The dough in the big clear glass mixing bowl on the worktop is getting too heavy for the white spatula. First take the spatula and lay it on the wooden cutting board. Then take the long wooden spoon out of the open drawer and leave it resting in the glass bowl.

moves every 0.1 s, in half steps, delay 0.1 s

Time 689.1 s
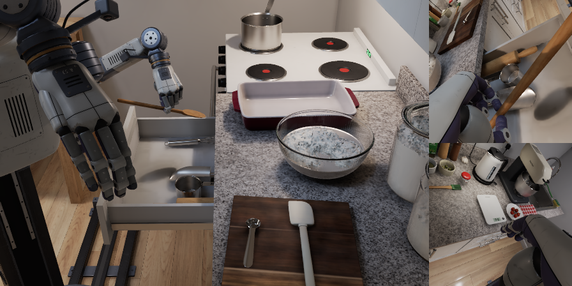C533 R459593376500600500566500425096t515488623i521606624m504606625r487607622l472604602e366574384 L459679569503600502462500592001t517465606i519444608m507455562r490457556l478458551e379666582

L529414479500460498500e541500520
L547422472500460498500e559498528
L562434462500460498500e571486535
L578446453500462500500e597492534
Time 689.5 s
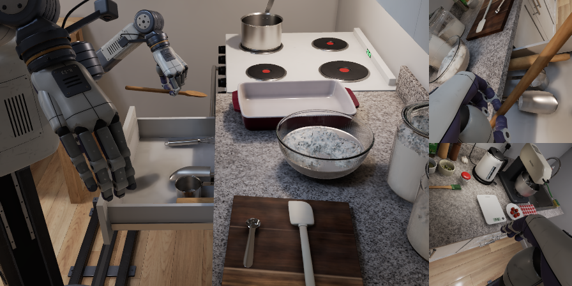C533 R459593376500600500566500425096t515488623i521606624m504606625r487607622l472604602e366574384 L465663565504600503438500579001t517465606i519444608m507455562r490457556l478458551e385664587

L588460443502466500500e611492532
L598474438502470498500e617488527
L601486436502474498500e622492515
L601492436500476498500e620490507
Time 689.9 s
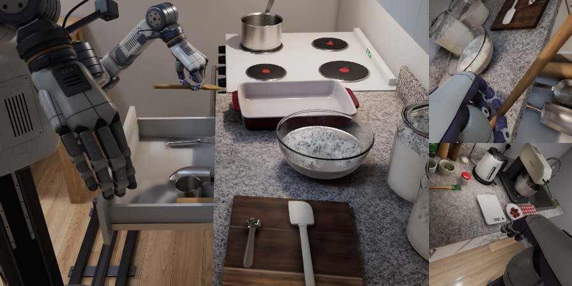C533 R459593376500600500566500425096t515488623i521606624m504606625r487607622l472604602e366574384 L482656555504600505423500564001t517465606i519444608m507455562r490457556l478458551e405661593

L599494436500476498500e614476504
L599494436502476498500e614474496
L598494438502476498500e617476485
L600494438502478498500
